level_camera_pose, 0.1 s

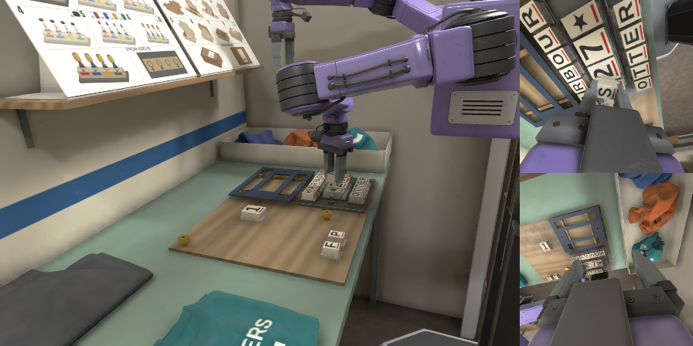R 78 52 1259, 0 100 0, 44 0 90, 94. L 199 365 992, 0 100 -1, 55 0 -83, 33. Base. Camera 452, -2 33 94, 100 5 0
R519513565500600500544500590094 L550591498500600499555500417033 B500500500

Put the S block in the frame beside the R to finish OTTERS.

R520513565 L567591511500600500581500441024
